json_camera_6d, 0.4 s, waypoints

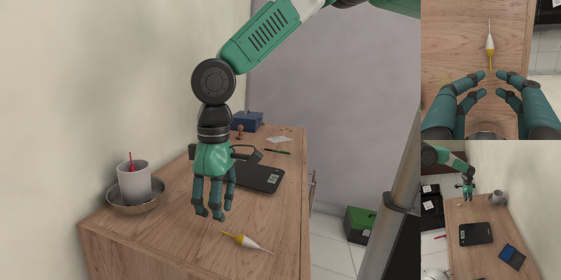R 12 141 421, 4 95 30, -41 29 -87, 18, tips 18 -17 146, 18 17 147, -18 16 147, -18 -16 146. Camera 337, 1 -95 -31
{"arm": {"position": [0.012, 0.141, 0.421], "rotation": [0.913, 0.087, -0.399, -0.406, 0.287, -0.867], "gripper": 0.018, "thumb": [0.018, -0.017, 0.146], "index": [0.018, 0.017, 0.147], "middle": [-0.018, 0.016, 0.147], "ring": [-0.018, -0.016, 0.146]}}

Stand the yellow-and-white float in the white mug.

{"arm": {"position": [0.014, 0.188, 0.437], "rotation": [0.916, 0.076, -0.394, -0.398, 0.290, -0.870], "gripper": 0.018, "thumb": [0.018, -0.018, 0.146], "index": [0.018, 0.017, 0.147], "middle": [-0.018, 0.016, 0.146], "ring": [-0.018, -0.016, 0.146]}}
